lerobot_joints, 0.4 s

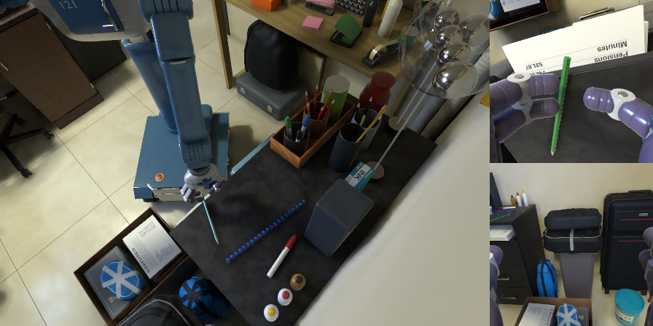R joints 85 56 41 80 -102 -46, 548 -525 177, 63 77 -6, 77 -64 -1, 126, tips 0 -75 146, 12 74 147, -12 74 147. L joints 115 13 91 2 -18 -77, 571 282 30, 11 -8 -99, -45 88 -12, 19, tips 0 19 129, 12 -18 130, -12 -17 130. Torso joints 749. Camera 921 461 831, -50 -6 -87, 0 100 -7
{"right_j1.pos": 85.3, "right_j2.pos": 55.5, "right_j3.pos": 40.9, "right_j4.pos": 79.7, "right_j5.pos": -102.2, "right_j6.pos": -46.1, "right_grip.pos": 100, "right_thumb_x.pos": 0.0, "right_thumb_y.pos": -74.9, "right_thumb_z.pos": 145.6, "right_index_x.pos": 11.5, "right_index_y.pos": 73.6, "right_index_z.pos": 146.7, "right_middle_x.pos": -11.5, "right_middle_y.pos": 73.6, "right_middle_z.pos": 146.7, "left_j1.pos": 115.5, "left_j2.pos": 12.7, "left_j3.pos": 90.8, "left_j4.pos": 2.3, "left_j5.pos": -17.9, "left_j6.pos": -76.8, "left_grip.pos": 15, "left_thumb_x.pos": 0.0, "left_thumb_y.pos": 18.9, "left_thumb_z.pos": 129.4, "left_index_x.pos": 11.5, "left_index_y.pos": -17.5, "left_index_z.pos": 130.3, "left_middle_x.pos": -11.5, "left_middle_y.pos": -17.5, "left_middle_z.pos": 130.3, "t1.pos": 749.0}

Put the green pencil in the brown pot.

{"right_j1.pos": 84.9, "right_j2.pos": 55.4, "right_j3.pos": 40.6, "right_j4.pos": 80.0, "right_j5.pos": -102.4, "right_j6.pos": -45.9, "right_grip.pos": 100, "right_thumb_x.pos": 0.0, "right_thumb_y.pos": -74.9, "right_thumb_z.pos": 145.6, "right_index_x.pos": 11.5, "right_index_y.pos": 73.6, "right_index_z.pos": 146.8, "right_middle_x.pos": -11.5, "right_middle_y.pos": 73.6, "right_middle_z.pos": 146.8, "left_j1.pos": 114.4, "left_j2.pos": 10.0, "left_j3.pos": 89.9, "left_j4.pos": 2.0, "left_j5.pos": -18.1, "left_j6.pos": -79.9, "left_grip.pos": 16, "left_thumb_x.pos": 0.0, "left_thumb_y.pos": 18.7, "left_thumb_z.pos": 129.1, "left_index_x.pos": 11.5, "left_index_y.pos": -17.8, "left_index_z.pos": 130.4, "left_middle_x.pos": -11.5, "left_middle_y.pos": -17.8, "left_middle_z.pos": 130.4, "t1.pos": 749.0}
